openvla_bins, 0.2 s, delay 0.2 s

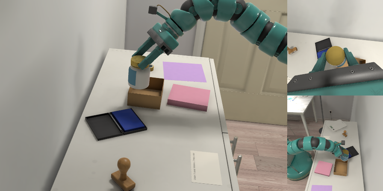R -12 -107 1139, -72 68 15, -30 -50 81, 55. Camera 644, 7 -86 -50

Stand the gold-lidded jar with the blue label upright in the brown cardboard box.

134 126 140 128 130 129 113
